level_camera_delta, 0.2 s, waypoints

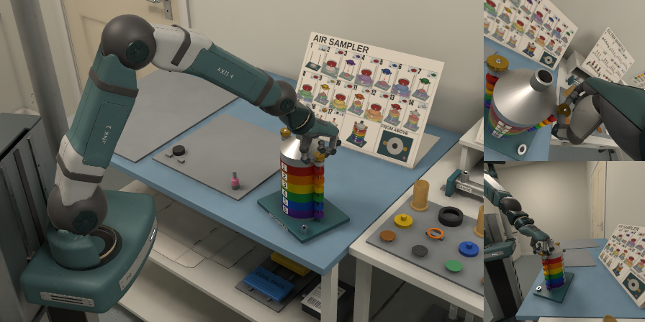R 133 884 1290, 0 100 0, 90 0 44, 10, tips 18 29 106, 18 64 108, 6 45 63. Base. Camera 1085, -3 56 83, 100 6 0

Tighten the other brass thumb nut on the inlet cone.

R500500500500500500499t500498500i500504500m500500502 B500500500
